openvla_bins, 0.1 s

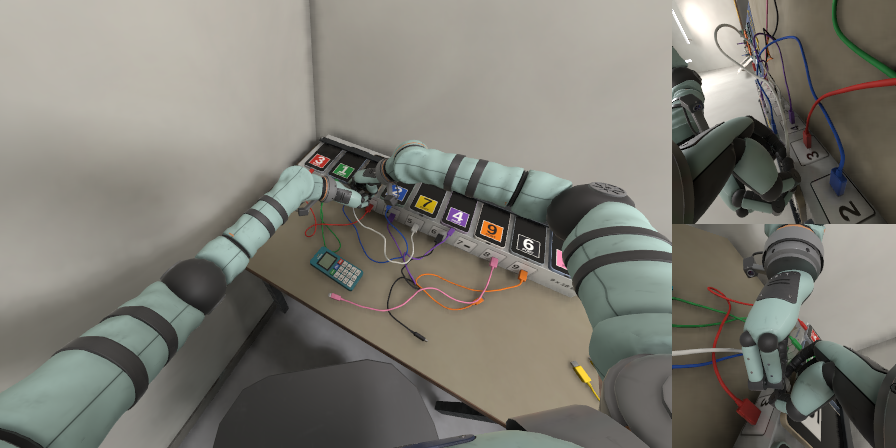R 74 -82 685, 0 49 87, -84 -47 27, 0, tips 16 32 90, 15 53 91, 6 38 53. L 67 -77 675, 42 -21 88, -87 -39 31, 0, tips 16 -29 89, 16 -44 89, 5 -37 59. Base. Head -9 46. Camera 1331, 2 -58 -81

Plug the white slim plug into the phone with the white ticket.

129 127 128 128 128 128 0 128 128 128 128 128 128 128 128 128 129 126 130 128 128 128 0 128 128 128 128 129 128 128 128 128 128 128 128 128 128
